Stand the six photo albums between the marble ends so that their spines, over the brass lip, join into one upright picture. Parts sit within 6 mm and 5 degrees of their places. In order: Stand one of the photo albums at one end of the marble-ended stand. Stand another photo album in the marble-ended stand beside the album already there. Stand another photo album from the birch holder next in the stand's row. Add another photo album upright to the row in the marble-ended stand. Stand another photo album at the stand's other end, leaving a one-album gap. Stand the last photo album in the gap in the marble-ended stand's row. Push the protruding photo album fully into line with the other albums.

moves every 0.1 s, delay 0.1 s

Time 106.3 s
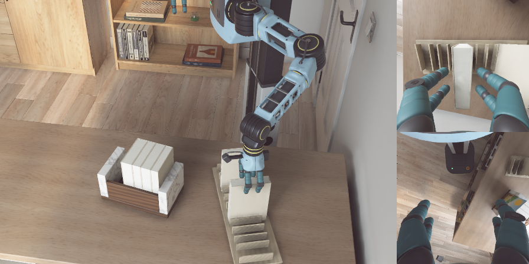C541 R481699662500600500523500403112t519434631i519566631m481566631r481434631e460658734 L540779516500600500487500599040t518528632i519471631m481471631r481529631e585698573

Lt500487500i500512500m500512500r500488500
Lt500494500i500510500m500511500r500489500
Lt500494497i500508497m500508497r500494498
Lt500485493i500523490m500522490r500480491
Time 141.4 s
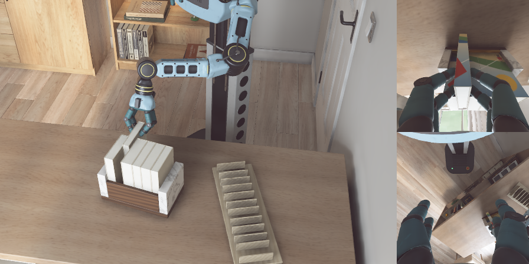C541 R471699676500600500565500424112t519434631i519566631m481566631r481434631e420657732 L449777575485592463593500464017t518516630i519483630m481483631r481517630e532730615

L498500496
L499501496498500500500
L498502496
L498502497
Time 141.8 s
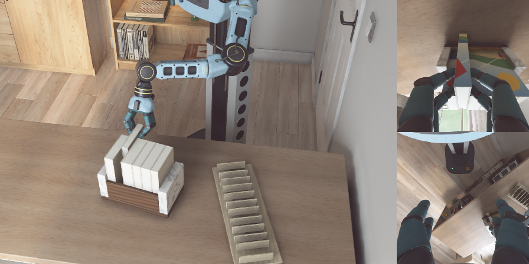C541 R471699677500600500565500424112t519434631i519566631m481566631r481434631e420657732 L449778573485591461593500464017t518516630i519483630m481483631r481517630e531730615

L499503497499500501500
L501499502
hold
hold
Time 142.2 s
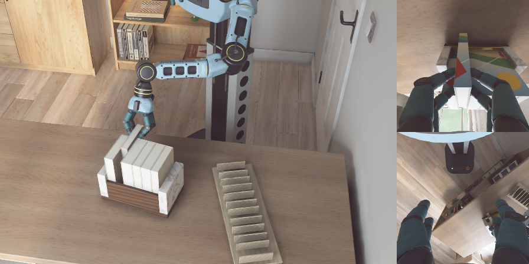C541 R471699677500600500565500424112t519434631i519566631m481566631r481434631e420657732 L449778573485591461593501464017t518516630i519483630m481483631r481517630e531730615

hold
hold
hold
L500500501500500500500t500485494i500525487m500527486r500475488
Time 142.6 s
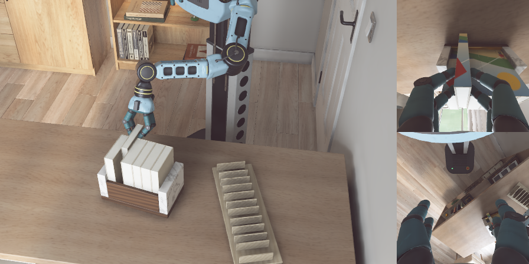C541 R471699677500600500565500424112t519434631i519566631m481566631r481434631e420657732 L449778573485591461593501464017t518516630i519483630m481483631r481517630e531730615

Lt500496498i500508497m500508497r500492497
Lt500501500i500499500m500499500r500501500
Lt500503500i500497500m500497500r500503500
Lt500504500i500496500m500496500r500504500
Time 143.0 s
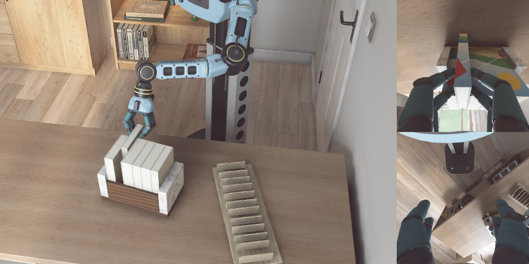C541 R471699677500600500565500424112t519434631i519566631m481566631r481434631e420657732 L449778573485591461593501464022t518519630i519481630m481481631r481519631e531730615

hold
Lm500497500r500503500
Lt500502500i500498500m500497500r500503500
L501499504t500502501i500498501
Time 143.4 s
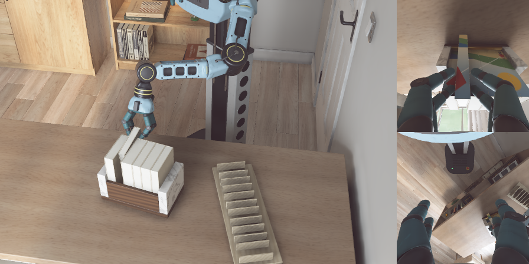C541 R471699676500600500565500424112t519434631i519566631m481566631r481434631e420657732 L449778573485591461593501464028t518522630i519478630m481477631r481522631e531730615

L503500509t500502501i500498501
L505500515
L508501523499500499500
L510503528t500493500i500507500m500507500r500494500
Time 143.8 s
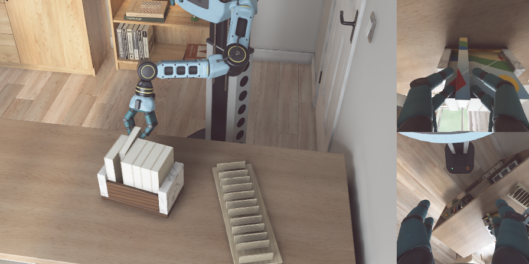C541 R471699677500600500565500424112t519434631i519566631m481566631r481434631e420657732 L450778577485591461593500465032t518524631i519476631m481476631r481524631e533731615

L510510529t500489500i500512500m500512500r500489500
L509518524499500500500t500488500i500512500r500489500
L506526516t500499500i500502500m500502500r500499500
L503531510499500501500t500492497i500512495m500512496r500489496
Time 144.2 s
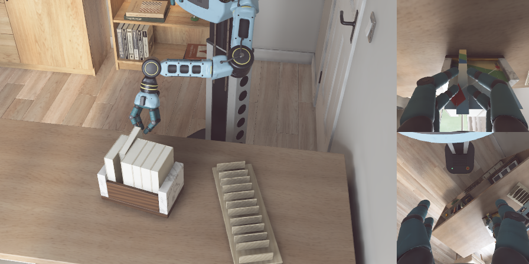C541 R471699677500600500565500424112t519434631i519566631m481566631r481434631e420657732 L453784585485590460593500465010t518513631i519486631m481486631r481514631e537734617

L502534506499500501500t500497500i500503500m500504500r500496500
L502535505498500501500t500492498i500512496m500511496r500489497
L502534503t500487494i500519490m500519490r500481490
L501534504498500501500t500498499i500503499m500504499r500497499
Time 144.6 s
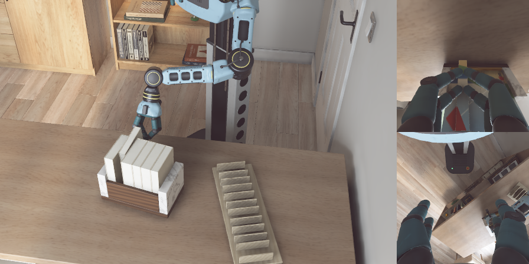C541 R471699677500600500565500424112t519434631i519566631m481566631r481434631e420657732 L454796586484589458594500465000t518507629i519495628m481494628r481506628e538738619

L501534504
L501532504498500500500t500503502i500496502m500496502r500503502
L501524503t500501501i500500501m500500501r500500501
L501516503t500498500i500504499m500503499r500496499
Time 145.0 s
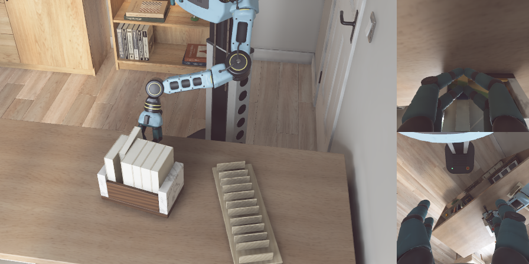C541 R471699677500600500565500424112t519434631i519566631m481566631r481434631e420657732 L454808587485589457594499465000t518509630i519493629m481492630r481508630e536741622

L501508502499500501500t500501501i500497502m500497502r500502502
Lt500502501
Lr500503501
Lm500498500
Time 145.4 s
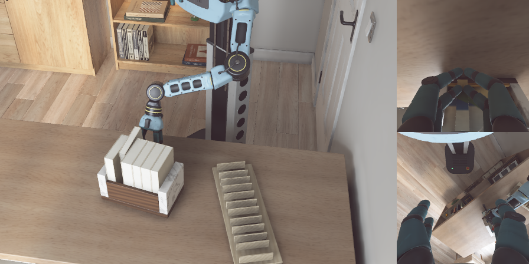C541 R471699677500600500565500424112t519434631i519566631m481566631r481434631e420657732 L454810587484588456594500465003t518510631i519491631m481490631r481510631e536742623

hold
Li500499500
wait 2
L499499500
L498499498
L498498496
L497498495
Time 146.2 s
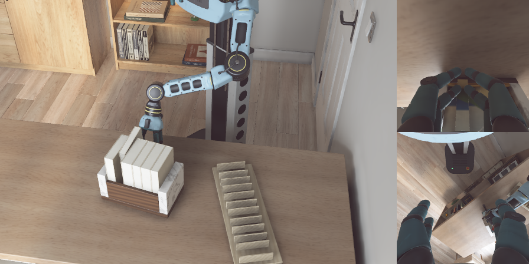C541 R471699677500600500565500424112t519434631i519566631m481566631r481434631e420657732 L454810586484588456594500465004t518510631i519490631m481489631r481510631e536742623

L497498495
L498498495
L498498495
L498499494
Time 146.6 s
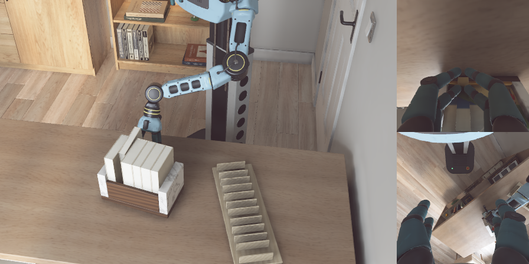C541 R471699677500600500565500424112t519434631i519566631m481566631r481434631e420657732 L453810584484588456594500465004t518510631i519490631m481489631r481510631e534741623

L498500494
L497499494
L497499494
L497499494r500501501
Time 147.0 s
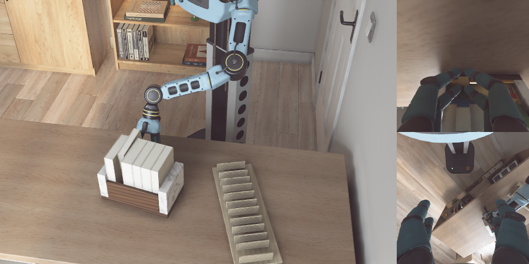C541 R471699677500600500565500424112t519434631i519566631m481566631r481434631e420657732 L452810582484588456594500465004t518510631i519490631m481489631r481510631e533741623

L498499495
L498499495
L498499495
L498500494
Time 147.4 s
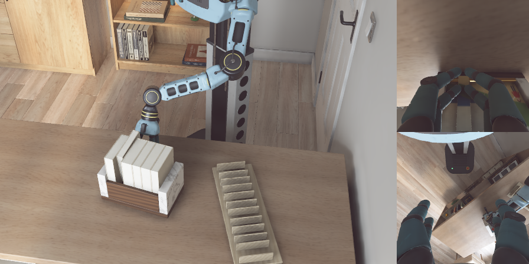C541 R471699677500600500565500424112t519434631i519566631m481566631r481434631e420657732 L451810580484588456594500465004t518510631i519490631m481489631r481511631e531741623

L498499494
L498499494
L498499494
L498499495r500499500
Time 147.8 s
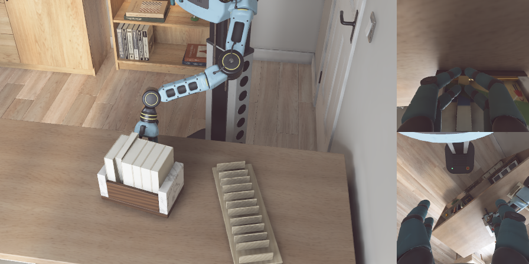C541 R471699677500600500565500424112t519434631i519566631m481566631r481434631e420657732 L450810577484588456594500465004t518510631i519490631m481489631r481511632e529740623

L498499495
L498499495
L498499494r500500499
L497499494
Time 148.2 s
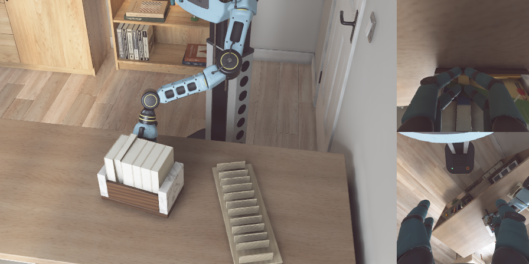C541 R471699677500600500565500424112t519434631i519566631m481566631r481434631e420657732 L449810575484588456594500465004t518510631i519490631m481489631r481510631e528740623

L497499494
L497499495
L498500495
L498500495
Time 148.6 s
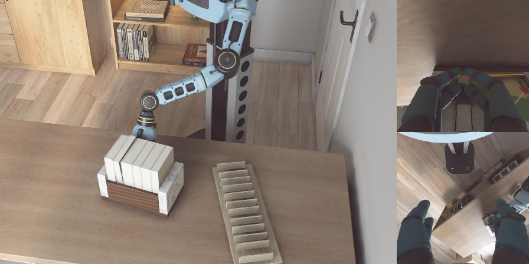C541 R471699677500600500565500424112t519434631i519566631m481566631r481434631e420657732 L448810572484588456594500465004t518510631i519490631m481489631r481510630e526739623

L498499494r500500501
L498499494
L500499501r500501501
hold
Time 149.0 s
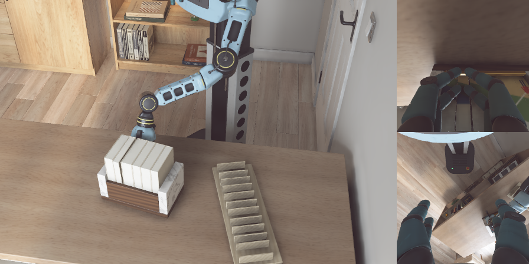C541 R471699677500600500565500424112t519434631i519566631m481566631r481434631e420657732 L448810572484589456594500465004t518510631i519490631m481489631r481509630e524739623

hold
Lr500501501
hold
Lr500502501
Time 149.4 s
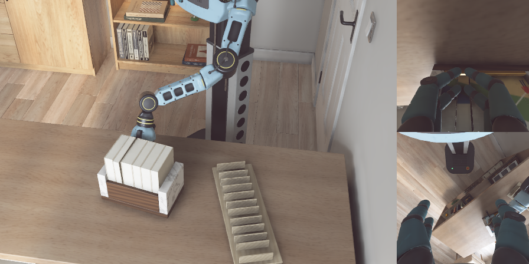C541 R471699677500600500565500424112t519434631i519566631m481566631r481434631e420657732 L448810572484588456594500465004t518510631i519490631m481489631r481510631e525739623

L501499501
L504497508
L508493517t500505500i500495500m500495500r500507501
L514485528499501500500t500517500i500483500m500484500r500518500
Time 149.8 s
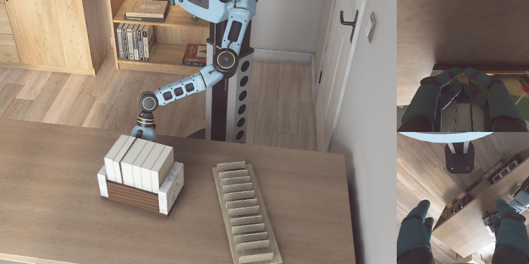C541 R471699676500600500565500424112t519434631i519566631m481566631r481434631e420657732 L448810573484588456594500465005t518511631i519489631m481489631r481511631e528740623

L519477536497501501500t500526500i500472500m500472500r500527500
L523468539496500502500t500527500i500472500m500472500r500527499
L524463539495500502500
L524462536494500502500i500490499
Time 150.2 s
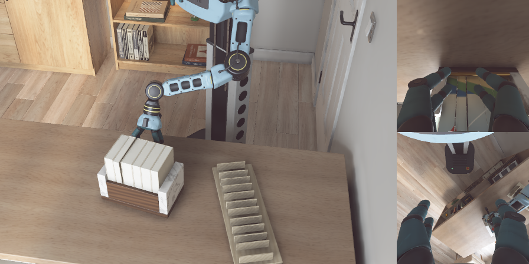C541 R471699677500600500565500424112t519434631i519566631m481566631r481434631e420657732 L454803583482587453593500464051t518534632i519467632m481467631r481534632e538740621

L522465532494500502500
L517473525
L512481518497499500500
L507489510
